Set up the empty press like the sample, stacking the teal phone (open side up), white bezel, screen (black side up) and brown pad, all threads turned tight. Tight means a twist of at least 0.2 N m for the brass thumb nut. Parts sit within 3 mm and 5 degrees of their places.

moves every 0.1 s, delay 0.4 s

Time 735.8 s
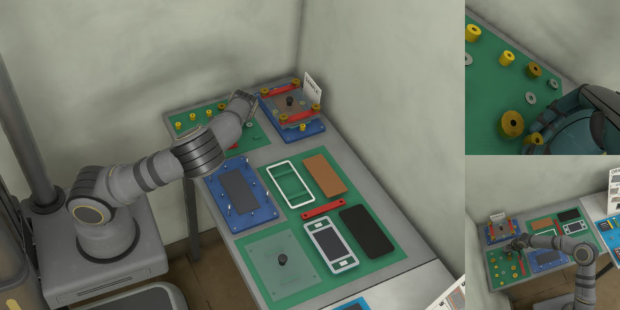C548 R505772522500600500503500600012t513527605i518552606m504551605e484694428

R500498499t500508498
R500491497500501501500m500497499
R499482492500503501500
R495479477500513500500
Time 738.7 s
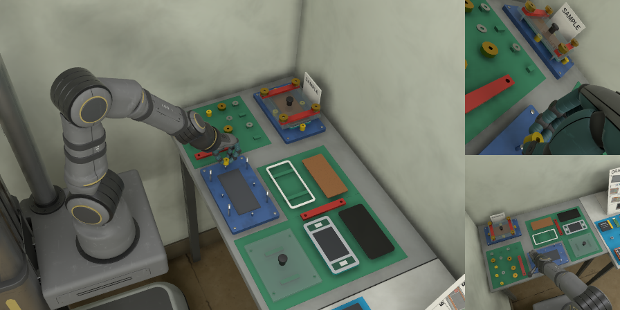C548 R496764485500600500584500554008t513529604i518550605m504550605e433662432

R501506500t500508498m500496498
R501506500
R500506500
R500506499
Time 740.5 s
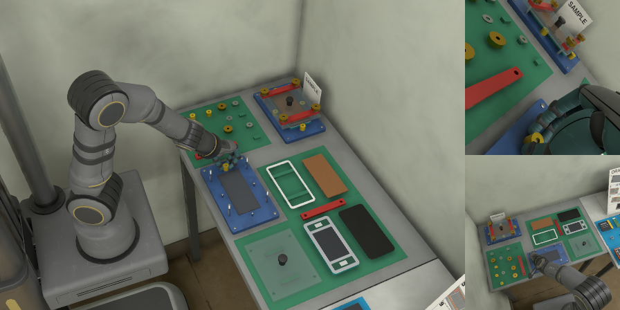C548 R496770485500600500584500554010t513527605i518550605m503550605e440663432

R479484527500496500500
R467487540500492501500
R460492548500490501500
R458497551500488501500
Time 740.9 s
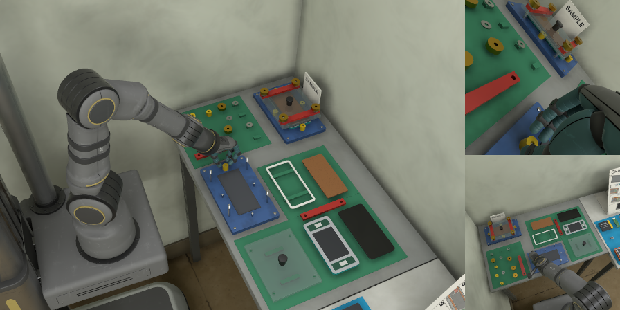C548 R495766485500600500585500553017t513524605i518554605m503554605e435662432

R458499551500487500500
R459499551500487500500
R459499549501487500500
R464499544501488501500
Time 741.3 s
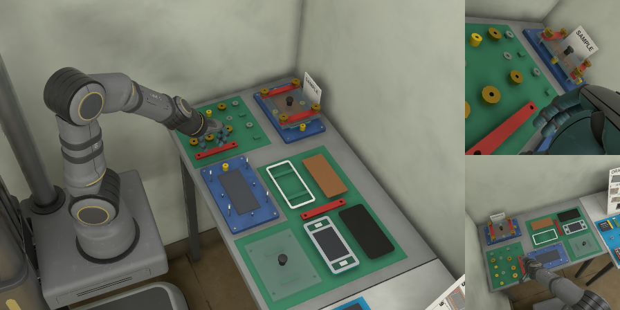C548 R485761497500600500580500560030t513518605i518561605m503560605e430662433

R471499535501488501500
R482499523500491500500
R491499511
hold
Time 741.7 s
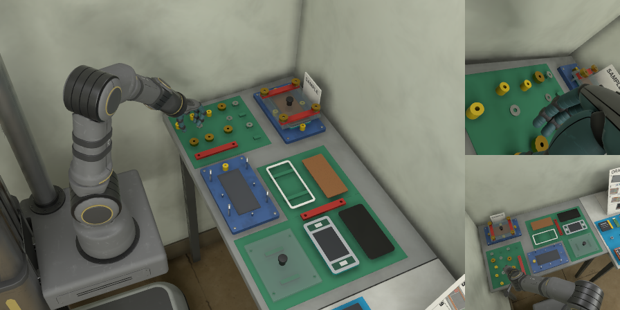C548 R470761516500600499570500572030t513518605i518561605m503560605e438663437

hold
hold
hold
hold
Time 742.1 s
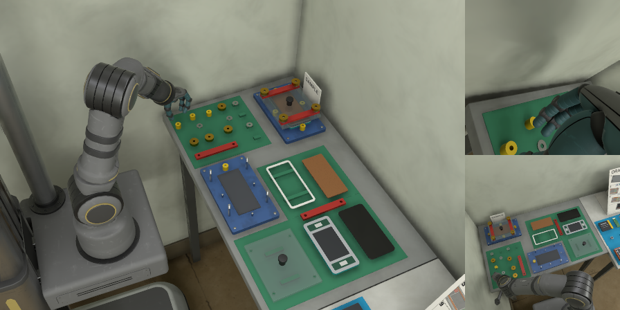C548 R461761526500600499561500579030t513518605i518561605m503560605e444666441

R501507500
R500514500
R500523501
R500526500
R500523500
R501517500
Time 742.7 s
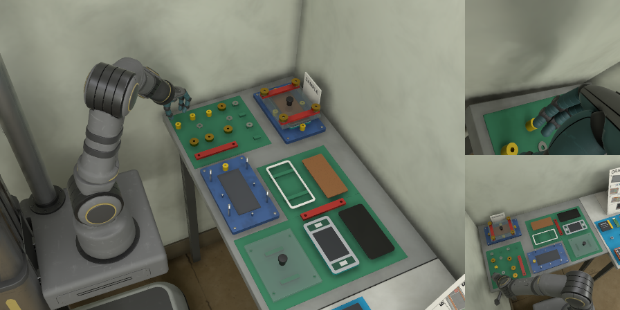C548 R461761526500600500561500579030t513518605i518561605m503560605e445666442

R500509500
R501504499
hold
hold
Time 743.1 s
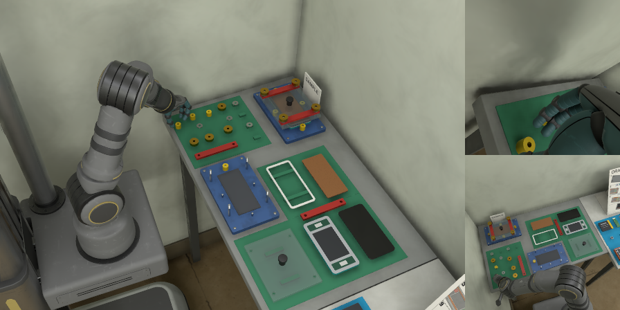C548 R461770526500600500561500579030t513518605i518561605m503560605e450669447

hold
Rt500505500i500497500m500498500
Rt500507500i500495500m500495500
Rt500507500
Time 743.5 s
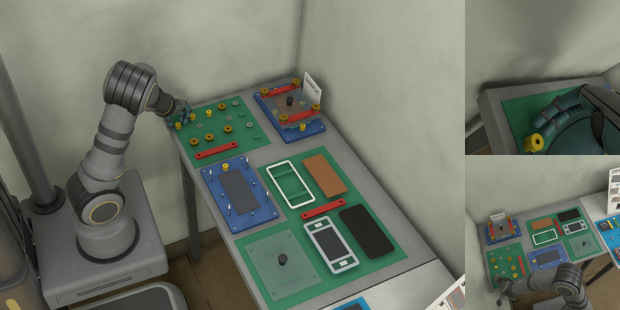C548 R461773526500600500561500579030t513518605i518561605m503560605e451670448

Rt500506500i500495500m500495500
Rt500505500i500495500m500495500
Rt500505500i500495500m500495500
Rt499506500i500495500m500495500
Rt499506500i500495500m500495500
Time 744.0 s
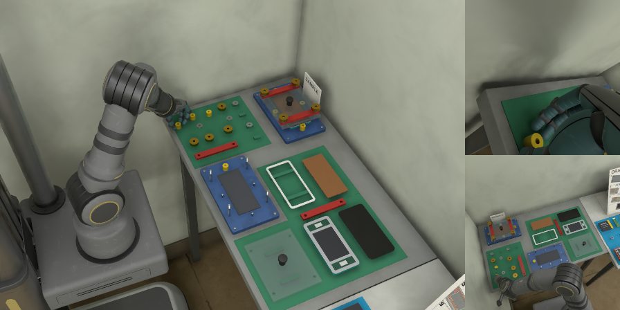C548 R461772526500600500561500579019t513524605i518556605m503556605e451670448

Rt500501499m500501500
Rt500506498i499497499m500499499
Rt501510496i499495498m500497498
hold
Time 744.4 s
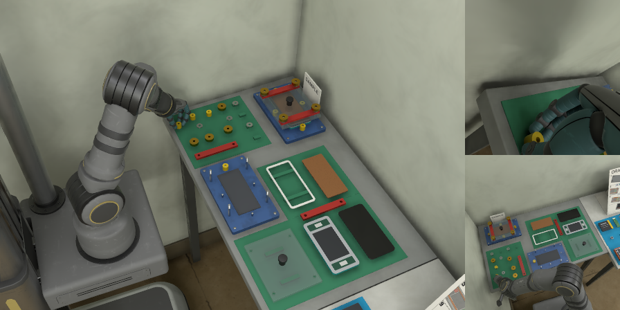C548 R461772526500600500561500579010t513529605i518551606m503551606e451670448

R501498499t501508498i500496499
R503492497i500496498
R508485492
R519482480
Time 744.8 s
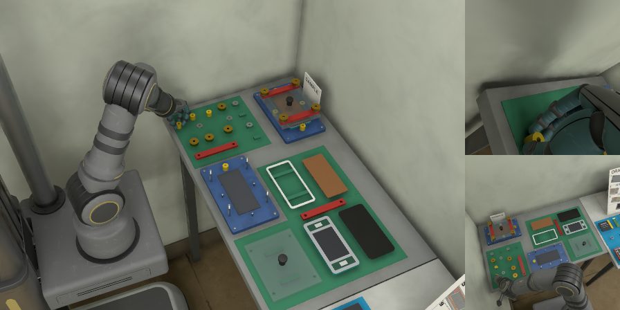C548 R461772526500600500561500579008t513530605i518550606m503551605e451670448

R530483468500501500500
R539485460500503501500
R542487456500506501500
R542489457500507500500t501509497i499495499
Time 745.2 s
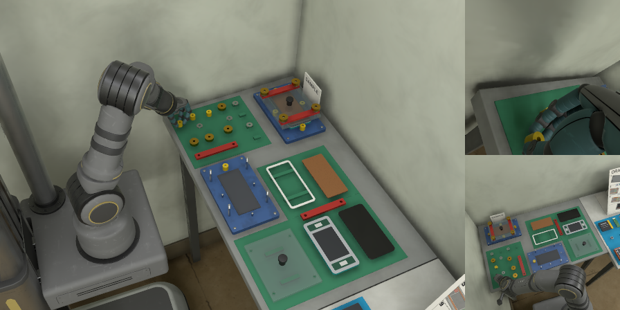C548 R462769525500600500561500579008t513530605i518550605m503551605e449669446

R540490459500507499500t501510496i499494498m501496498
R534492465500506500500
R527493472500505500500t501509497
R521494477500504500500e491499498
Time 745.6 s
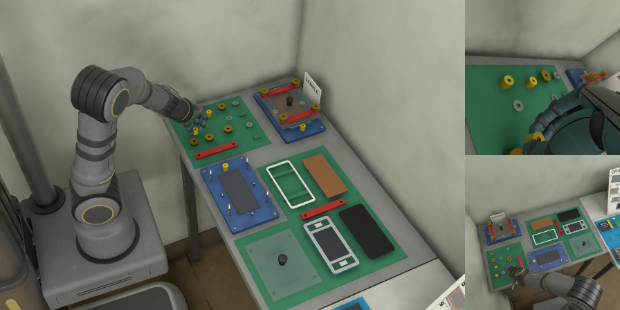C548 R476764511499600500564500577008t513530605i518550605m503551605e440664437

R519494479499504500500m500496499e490500499
R521494477500504500500
R530491470500506500500t501509498i500495499m500497499
R537490462500507500500t500507498i500496499
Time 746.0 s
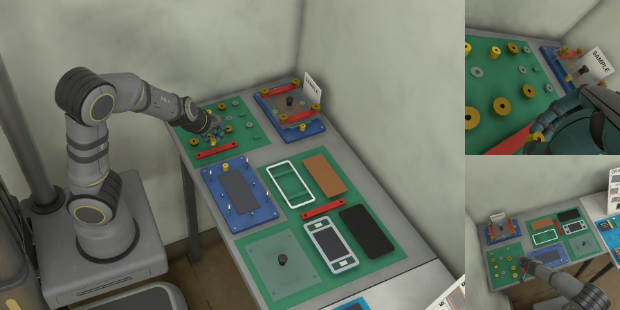C548 R487761499500600501570500572008t513530604i518550605m503551605e435662433

R542489456500508500500
R542491454500508500500t500508498
R539501457500508500500t501509497i499495498m500496499
R533512464500508500500t501510497i499494498
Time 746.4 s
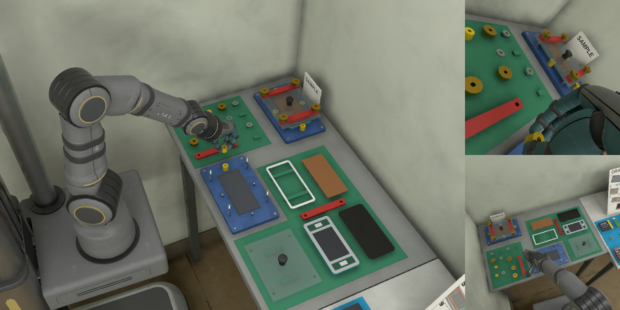C548 R496759490500600500574500567008t513530605i518550605m503551605e432662432

R522521477499507500500
R510522489499506499500m501496498
R503516497500504499500
hold
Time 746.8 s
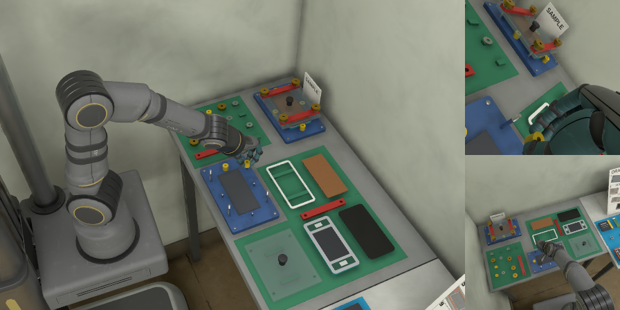C548 R511757474499600501581500559008t513530605i518550605m503551605e435662430

hold
hold
hold
hold
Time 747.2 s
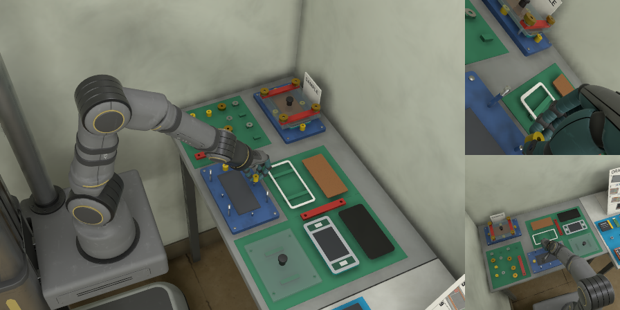C548 R515764470500600500585500553008t513530605i518550605m503551605e443663429

R499500499
R498502499
R498504499
R499505500
R500505500
R500506500
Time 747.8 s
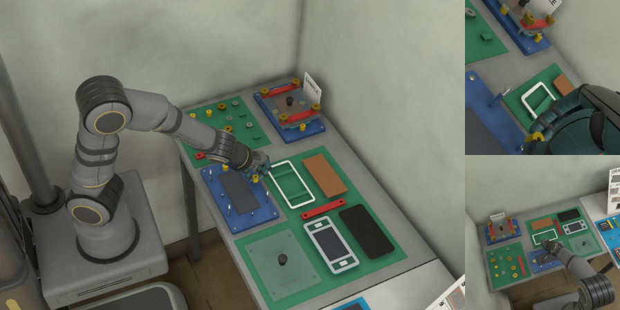C548 R515764470500600500585500553008t513530605i518550605m504551605e443664429

R501506500
R501506500
R500506500
R500506500
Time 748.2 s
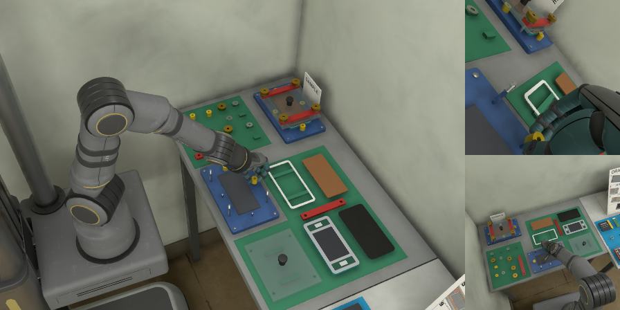C548 R514766470500600500585500553008t513530605i518550605m504551605e444664428

R500506499
R501505499
R501503500
R500502500
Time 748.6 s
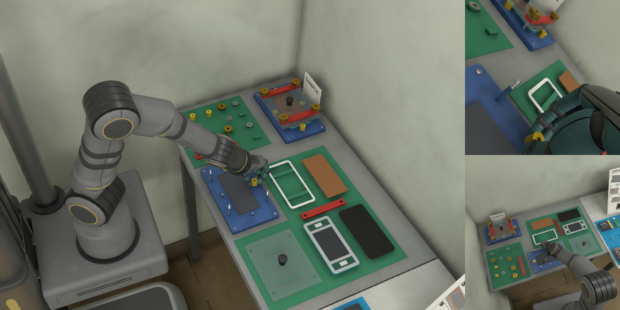C548 R514768470500600500585500553008t513530605i518550605m504551605e447665426

hold
hold
R501500500
hold
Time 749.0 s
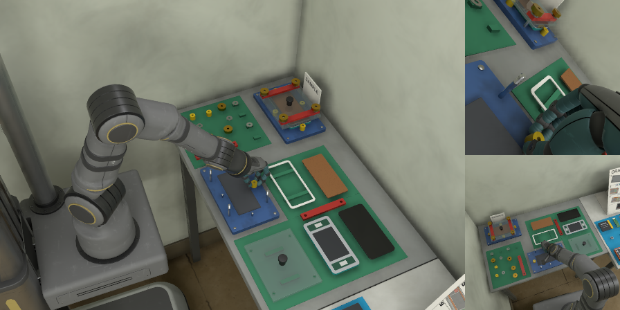C548 R514770470500600501585500553008t513530605i518550605m504551605e449665425

hold
hold
hold
hold
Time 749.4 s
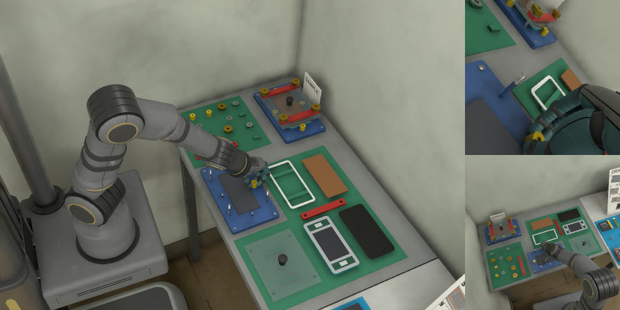C548 R514770470500600500585500553008t513530605i518550605m504551605e449665425

Rt500507498i500496499m500497499
R500499500t500502500i500499500m500499500
Rt500499500i500501500m500501500
R500496500t500499500i500501500m500502500
R500486500t500498500i500502500m500502500
R499474504500499500500t500498500i500503500m500503500
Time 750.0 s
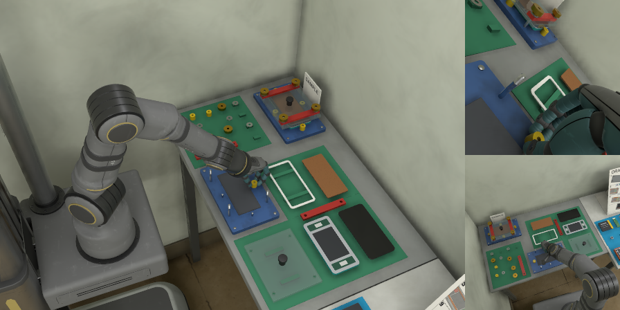C548 R514770470500600500585500553008t513530605i518550605m503551605e449665425

R493466518500497500500t500493500i500506500m500506500
R485467534500494501500t500490500i500508500m500508500
R478478549500489501500m500505500
R474490557500484500500
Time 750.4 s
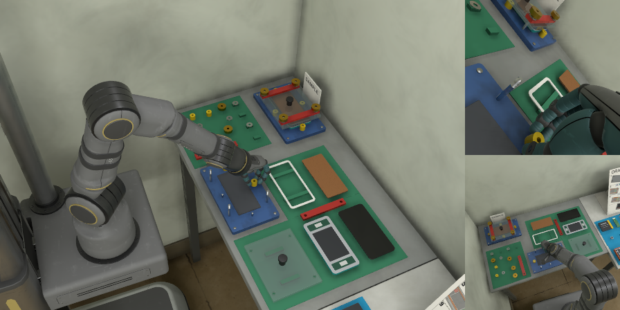C548 R514767470500600500585500553013t513528605i518552606m503554606e447664426

R473499562500480500500
R473502563500477500500
R473502564500476500500
R472502563500475500500
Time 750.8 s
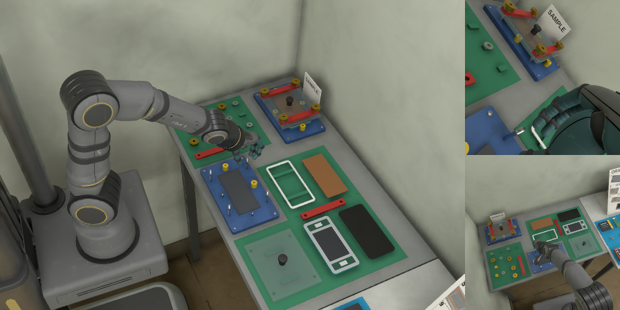C548 R508757483500600500579500561029t513519605i518560606m503561606e437662431

R472502563500475500500
R472502563501475501500e524512524
R473502561501476501500e523515527
R474503558501478500500e522517528
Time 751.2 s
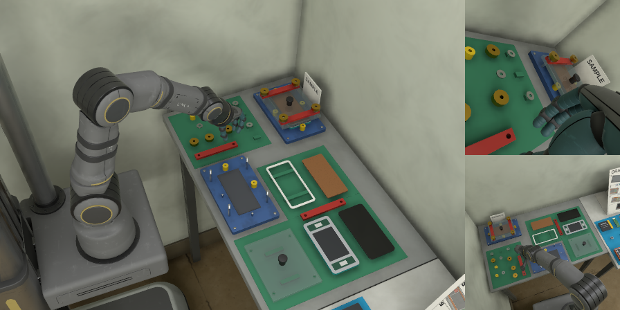C548 R498757505500600499559500581030t513518605i518561606m503561606e442664434

R480506545501480500500
R486509531501483500500
R494507515501489500500
hold
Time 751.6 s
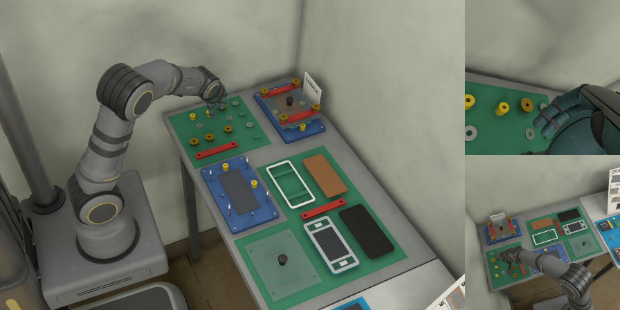C548 R488758528500600499532501595030t513518605i518561606m503561606e450668443

hold
hold
hold
hold
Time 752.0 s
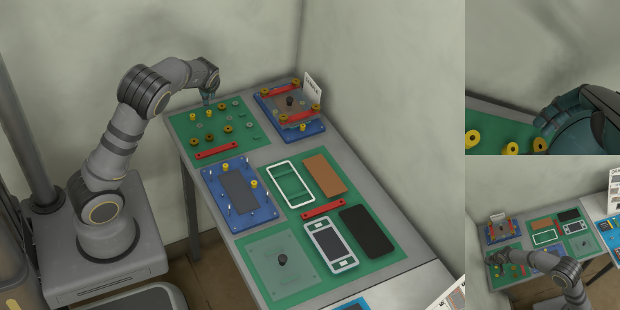C548 R483761539500600499513501599030t513518605i518561606m503561606e458674449

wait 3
R501506499
R501513499
R500522499
R500526500
R500524500
R500518500
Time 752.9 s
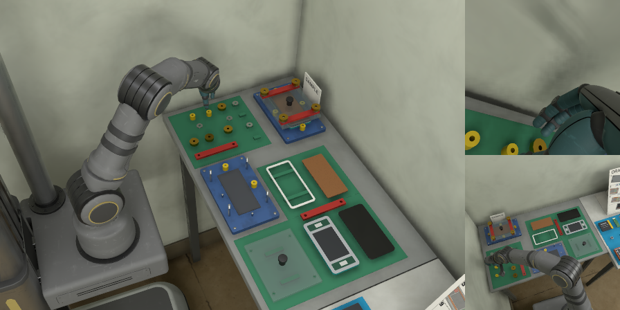C548 R483761539500600500513500599030t513518605i518561606m503561606e458674449

hold
R500503499
hold
hold
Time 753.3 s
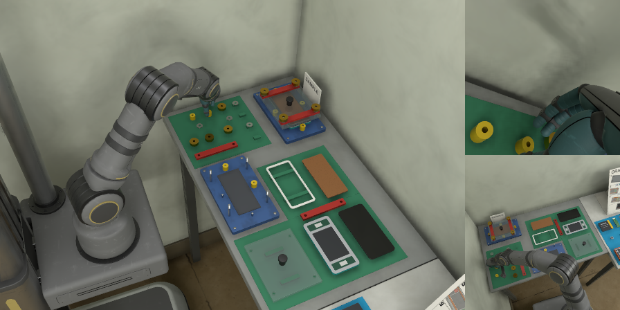C548 R483770539500600500513500599030t513518605i518561606m503561606e462677452

Rt500508500i500494500m500494500
hold
Rt500508500i500494500m500494500
Rt500507500i500494500m500494500
Rt500506500i500494500m500494500
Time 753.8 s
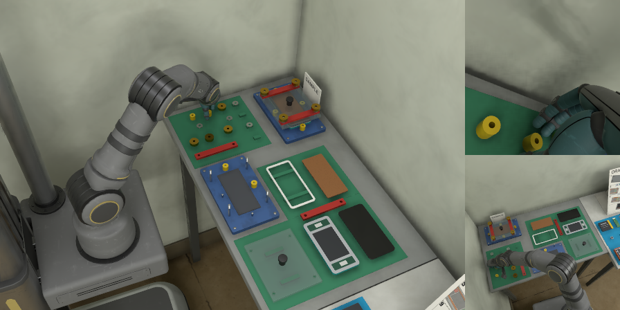C548 R483772539500600500513500599030t513518605i518561606m503561606e462678453

Rt500507499i500494499m500494499
Rt500502499i500493499
Rt500506498i500497499m500498499
Rt501511496i499495498m500498498
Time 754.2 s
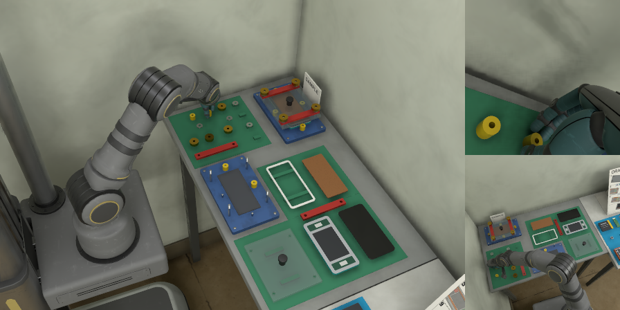C548 R483772539500600500513500599015t513526605i518554606m503554606e462678453

Rt501514496i499495498m500497499
R501495498t501512496
R502486496i500494498m501496499
R505480485t501510497i500493498m501495498
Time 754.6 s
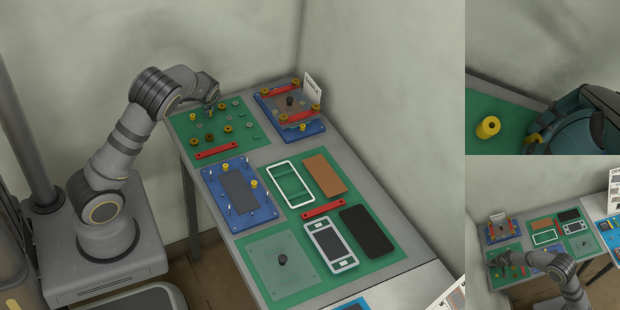C548 R483772539500600500513500599010t513527605i518549606m503550606e462678453

R511480468500501500500
R516485451500504500500
R519491441500509501500
R520495438499514501500
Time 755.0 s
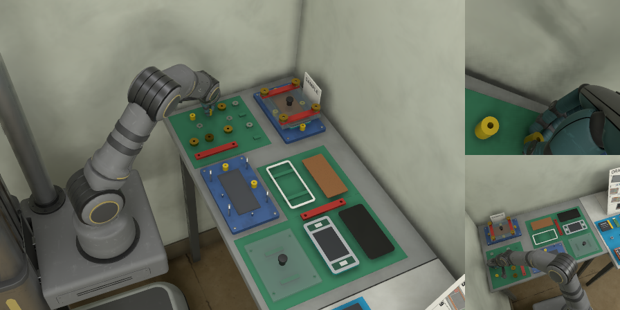C548 R483771538500600500513500599008t513530604i518550606m503551606e462677452

R521497437499518500500
R521497437499520500500
R521497437500521500500
R521498437500522501500
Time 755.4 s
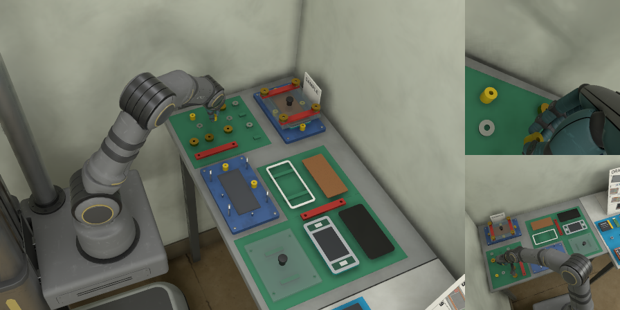C548 R488765524500600500518500598008t513530605i518550606m504551606e460672439

R521498436500523500500
R521498436499524500500
R521497436499524500500
R521498436499523501500
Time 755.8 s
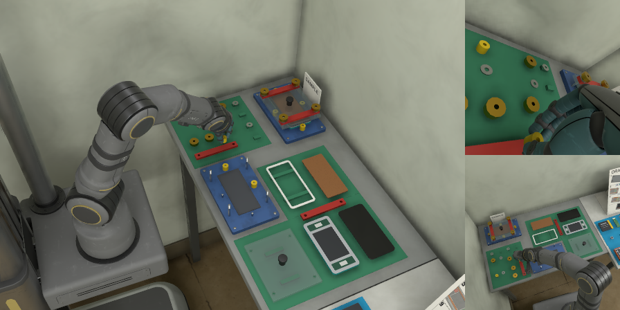C548 R495764502500600500540500592008t513530605i518550606m504551606e452666427

R521498436500523501500
R521498437500522500500
R521498439500521500500
R518501448499519500500
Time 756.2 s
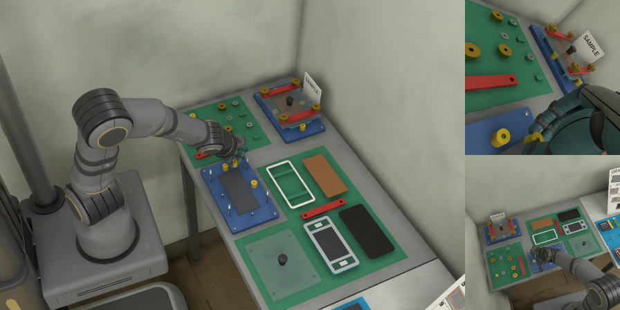C548 R502763479500600500564500576008t513530605i518550606m504551606e443664420

R513505462499517500500
R508507477499513500500
hold
hold
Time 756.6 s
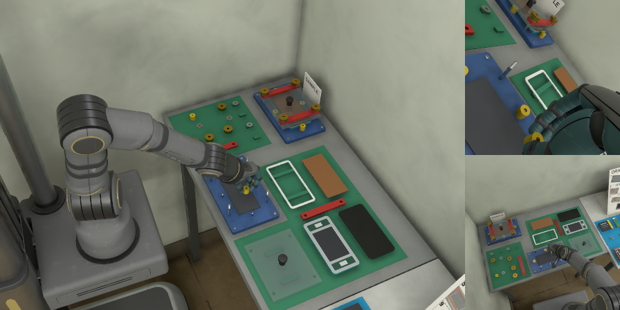C548 R509762457500600500583500556008t513530605i518550606m504551606e436663416

hold
R501500500
hold
hold
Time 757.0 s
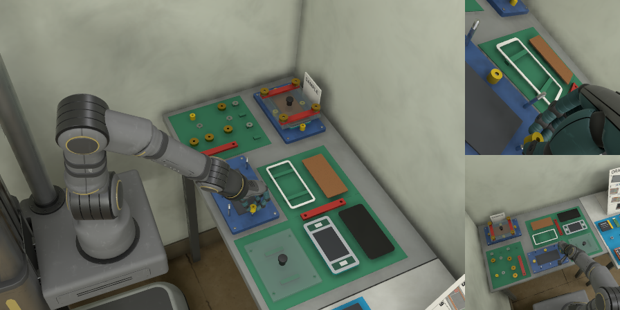C548 R513764446499600500591501542008t513530605i518550606m504551606e436663416

hold
hold
hold
R501500501
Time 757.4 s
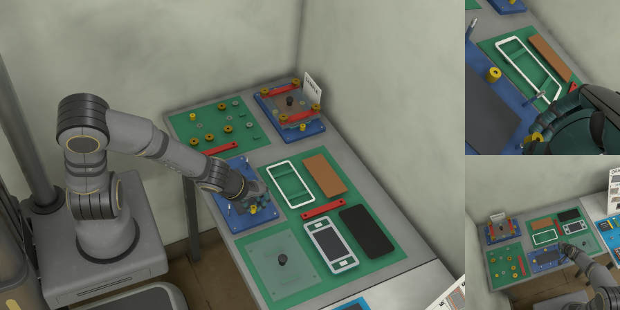C548 R513764446499600500591501541008t513530605i518550606m504551606e436663417

hold
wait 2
R500500500
R499501500
R498502500t502510497
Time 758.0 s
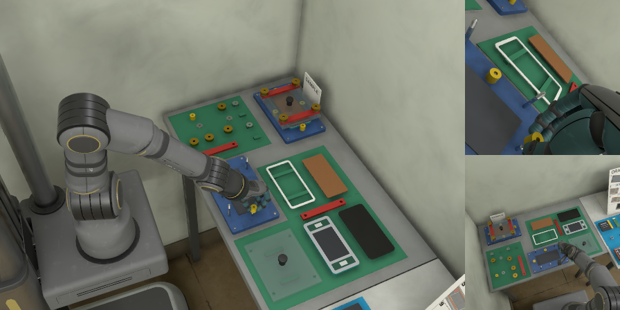C548 R513764447499600500591501541008t513530605i518550606m504551606e437663417

R499504500
R500505500
R500506500
R500506500
R500506500
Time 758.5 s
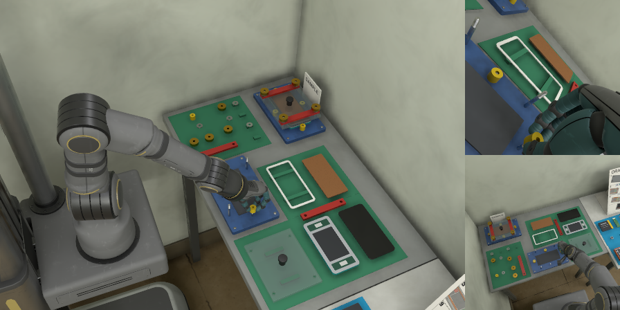C548 R513765447499600500591501541008t513530605i518550606m504551606e437663417

R501506500
R501506500
R500506500
R500505500
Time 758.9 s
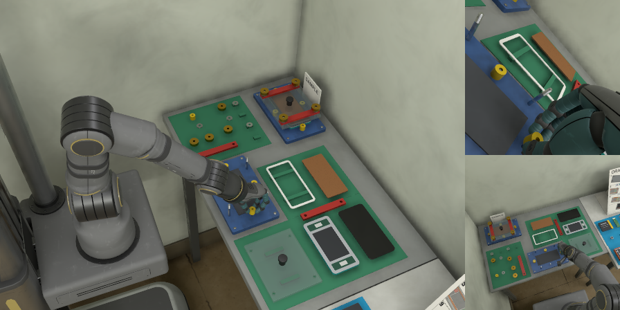C548 R512767447499600500591501541008t514529605i518550606m504551606e438663415

R500505500
R500504500
hold
hold
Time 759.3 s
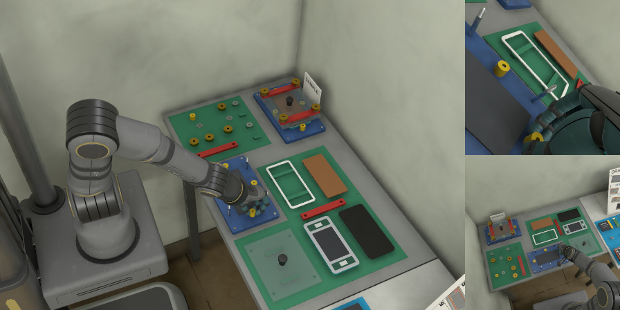C548 R512769447499600500591501541008t514529605i518550606m504551606e441664414

hold
R501500500t500505499i500497499m500498499
R501499500t500501500i500499500m500499500
Rt500499500i500501500m500501500
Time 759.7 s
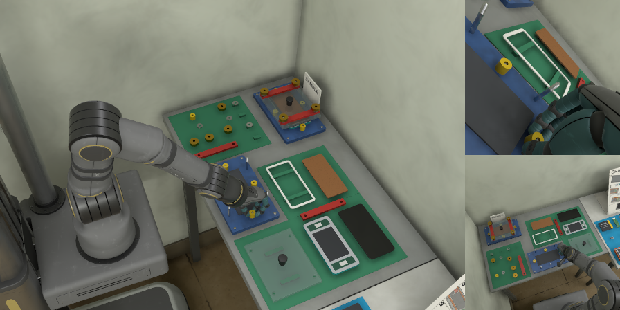C548 R512770447499600500591501541008t514529605i518550606m504550605e442664414

R500497501t500499500i500502500m500502500
R498489505501500499500t500498500i500503500m500503500
R495482510t500498500i500503500m500503500
R492484517500500500500t500492500i500508500m500508500
R489490523t500491500i500508500
R488495527
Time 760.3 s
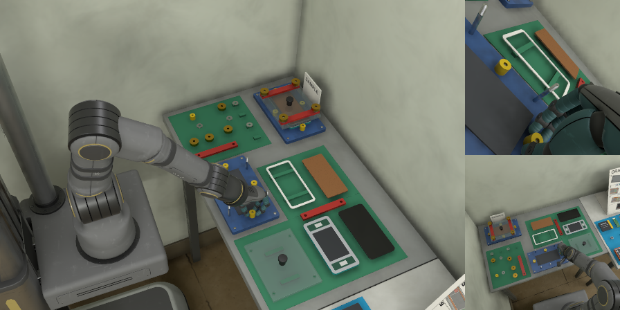C548 R512769447499600500591501541012t513527605i518551606m504552606e441664414

R487497527500499500500i499503500
R488498526500498500500t500499499
R488498524500497500500
R489498523501496500500e497500502
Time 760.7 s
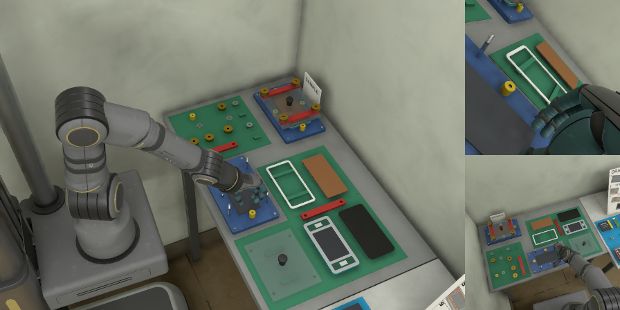C548 R509764453500600500591500541026t513520605i518559606m504559606e435662420

R489498524501496500500e497501498
R489498525500496500500e497504497
R485496534500494500500e500501501
R478497546500492500500e502500506
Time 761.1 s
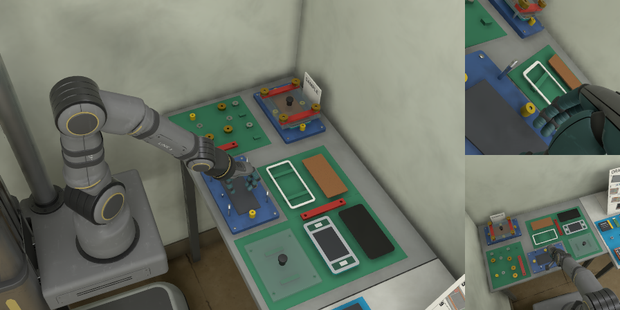C548 R505764462500600499590500543030t513518604i517561606m504560606e433661426

R474498555500489500500e504500511
R473499557500488500500
R473498557501487500500
R473499557501486500500
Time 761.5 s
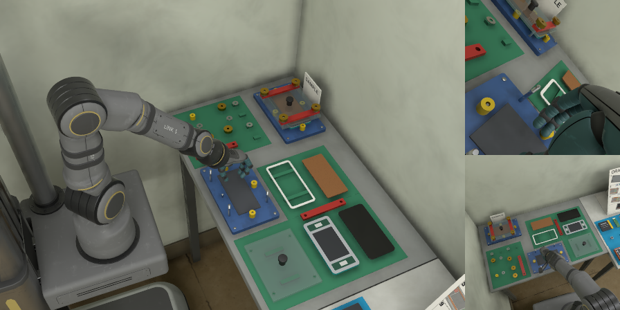C548 R500763473500600500587500549030t513518604i517561606m503560606e432662426

R473498557501486500500
R474498557500486500500
R473498557500486500500
R473498557501487501500
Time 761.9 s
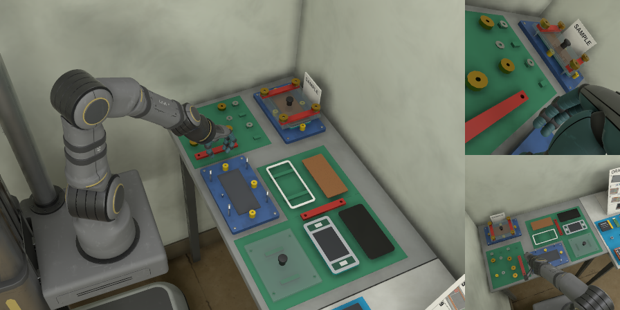C548 R490762493500600499579500562030t513518604i517561606m504560606e433662431

R474498556501488501500
R476497552501488501500
R479498543501489500500
R485498532501490500500
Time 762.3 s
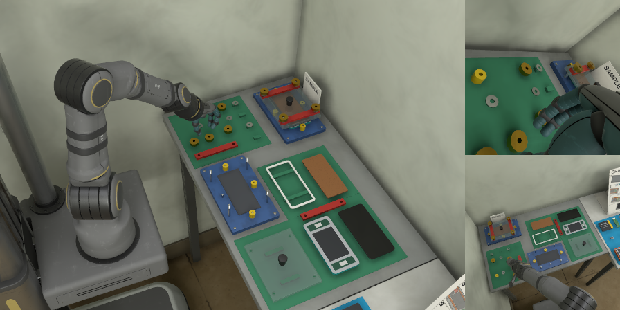C548 R480762514500600499567500575030t513518604i517561606m504560606e432664442

R492499518
R497499507
hold
hold
